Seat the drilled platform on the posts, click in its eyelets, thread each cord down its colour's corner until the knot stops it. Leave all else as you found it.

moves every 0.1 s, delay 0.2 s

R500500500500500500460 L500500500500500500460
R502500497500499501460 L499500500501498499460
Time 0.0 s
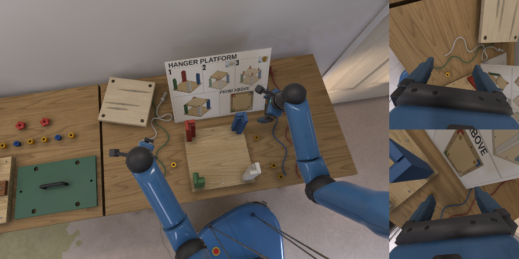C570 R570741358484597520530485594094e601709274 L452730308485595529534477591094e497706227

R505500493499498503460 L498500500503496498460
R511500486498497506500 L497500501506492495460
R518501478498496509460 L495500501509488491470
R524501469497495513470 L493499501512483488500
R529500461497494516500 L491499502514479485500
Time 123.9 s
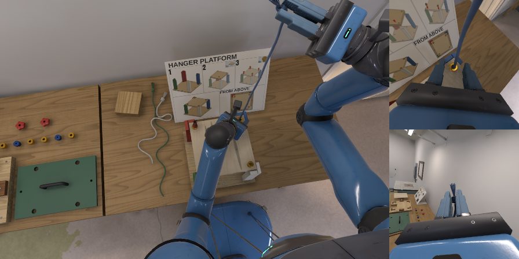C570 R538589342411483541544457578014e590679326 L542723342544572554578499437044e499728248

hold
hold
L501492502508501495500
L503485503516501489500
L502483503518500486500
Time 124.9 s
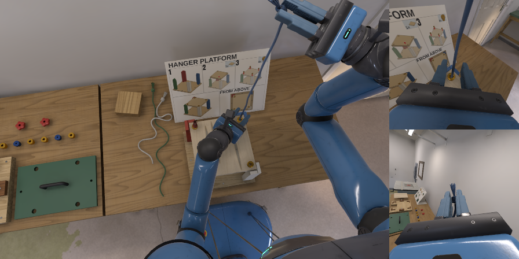C570 R538589341411483541544457578014e590679326 L544715343556544570578500437027e495730236

hold
R499500499 L500501499
R499507499 L502506501
R499513499499501501500 L504511504
R500514500498500501500 L505514506
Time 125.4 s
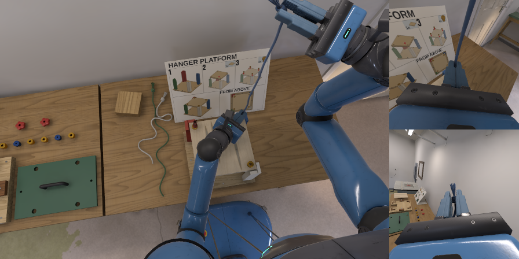C570 R538589342411483541544457578014e590679326 L544715343556544570578500437005e495731235

R500512501497499501500 L504513506500500500527
L503508503
R500501499
hold
hold
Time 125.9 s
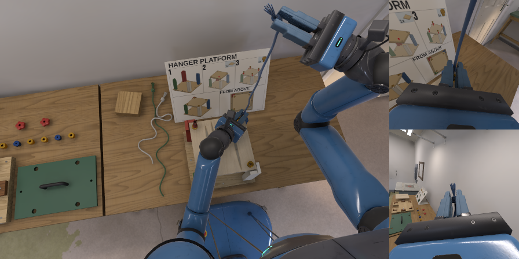C570 R538595342411482541545460580014e590685322 L546722346556544570578500437019e495731235

hold
L500497500
L500482500
L500467500
L500461500
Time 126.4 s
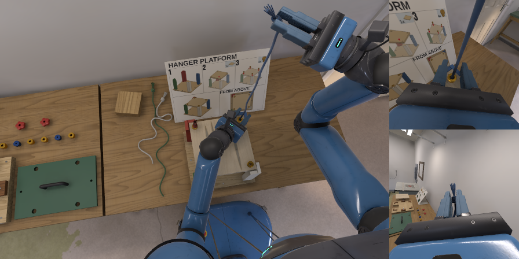C570 R538595342411483541545460580014e590685322 L546720346556544570578500437032e495731235

L500463500500500500468
L500477500
hold
hold
hold
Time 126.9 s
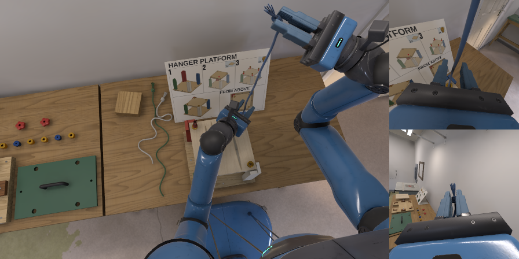C570 R538595342411482541545460580014e590685322 L546704346556544570578500437031e498729245

hold
hold
hold
R500501500 L500501500
R500509500498500501500 L500507500
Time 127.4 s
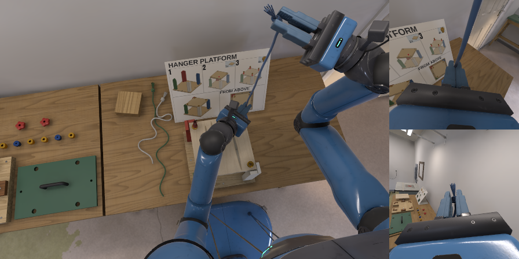C570 R538595342411483541545460580014e590685322 L546704346556544570578500437005e498729245

R500518500497500502500 L500516500
R500529500495499502500 L500529499
R501536500494498502500 L500536499
R501530500493498503500 L500531499
R500519500493499503500 L500522499500500501520
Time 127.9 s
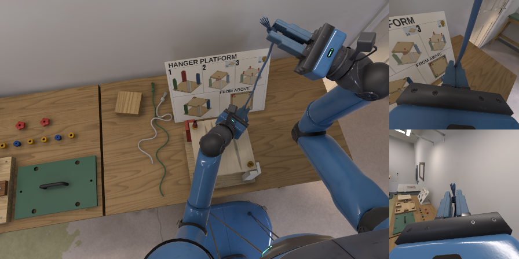C570 R538605342411483542545466583014e591693317 L546714346557544570578500437005e497730240

R500509501 L500511500
R500503501
hold
hold
hold
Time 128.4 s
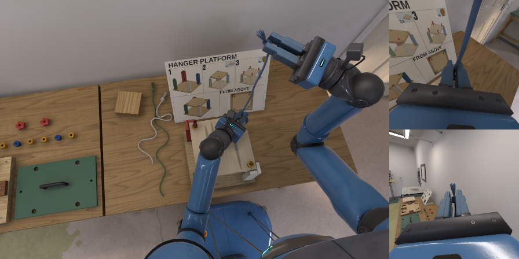C570 R538613342411483542545474585014e592702309 L546722346556544570578501437019e495731235

L500496499
L500480500
L500463500
L500455500
L501458500500500500475
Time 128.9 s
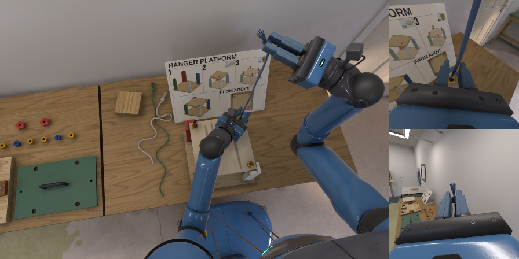C570 R538613342411483542545474585014e592702309 L546718346556544570578501437025e496730237

L501474500
R500500499
hold
hold
hold
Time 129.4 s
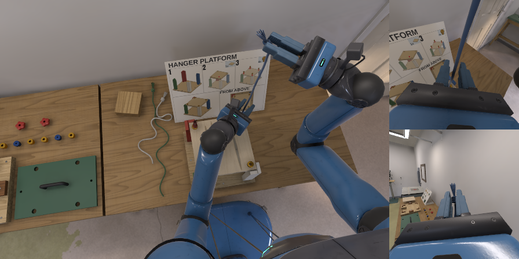C570 R539613342411483542545474585014e592702309 L546701346556544570578501437017e498729247

R500501500 L500501500
R500510500498500501500 L500509500
R500521500496499502500 L500520500
R501533500492498504500 L500532500
R501540501489498505500 L500540499
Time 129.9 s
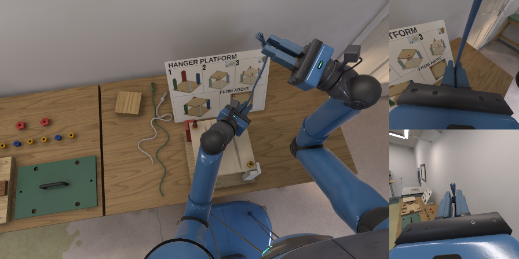C570 R538616342411483542545476586014e592704308 L546704346556544570578500437008e498729246

R501534501490498505500 L500535499
R500522500493498504500 L499524499500500500517
R500511501496499502500 L499513499
R500504501
hold
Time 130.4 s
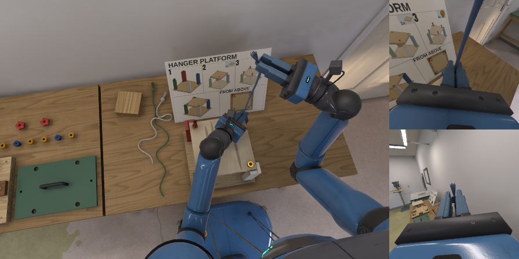C570 R539633343411482542543494590014e594718291 L546721346556544570578501437008e495731235

hold
R500499499
hold
hold
hold
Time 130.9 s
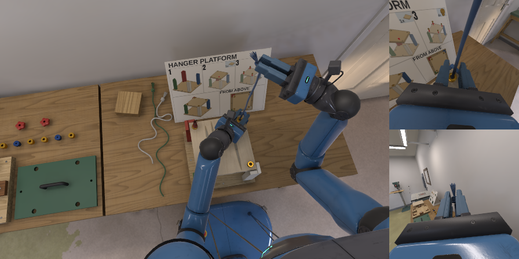C570 R539633343411482542543494590014e594718290 L546722346556544570578500437025e495731235

hold
hold
L501483501
R501500501500500499500 L501467501500500499500
R501500501 L500463500
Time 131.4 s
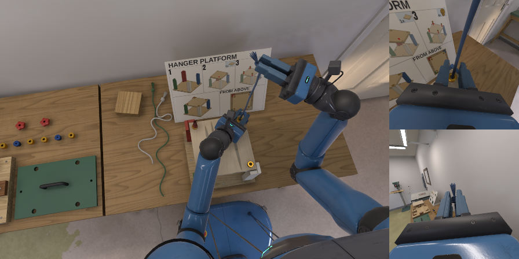C570 R539633343411482542543494590014e594718290 L546721346556544570578500437025e495731235

L500466500
L500479500
L500493499
hold
L500500500500500500475
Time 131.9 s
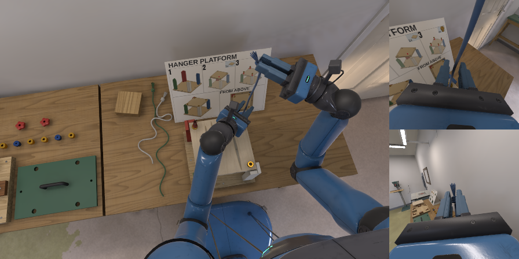C570 R539633343411483542543494590014e595718291 L546705346557544570578500437025e498729244

L500500500
hold
hold
hold
hold
hold
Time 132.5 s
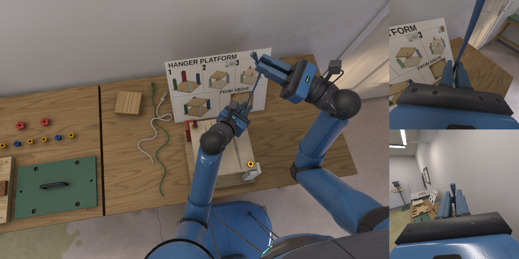C570 R539633343411483542543494590014e595718291 L546705346557544570578500437012e498729244

hold
R500501500 L500501500
R500508500497499502500 L500507500
R501517500494499503500 L500515500
R501527500 L500526500
R500534500 L500534499
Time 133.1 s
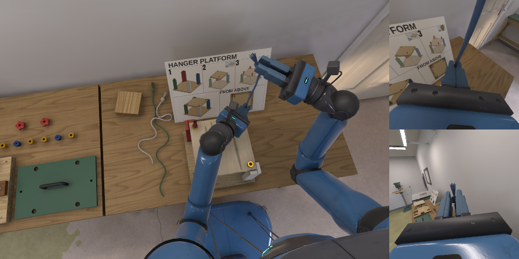C570 R539636343411483541542498591014e595719289 L546707346557544570578500437005e497729243

R500528499 L500530499
R500518499 L500520499500500500520
R500509500 L500510500
R500503501
hold
